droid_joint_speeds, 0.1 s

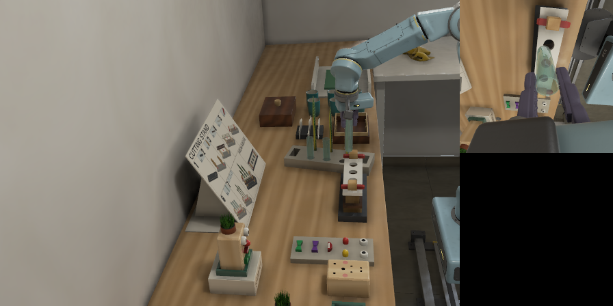R joints 52 9 45 111 -36 70 55, 451 -105 247, 5 -14 -99, -96 -28 -1, 23. Torso joints 496. Camera 439 1421 959, 22 -86 -46, -98 -19 -11

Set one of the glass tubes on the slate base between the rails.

[-0.51, -0.06, 0.04, 0.15, 0.03, 0.10, 1.24, 0.81, 0.000]
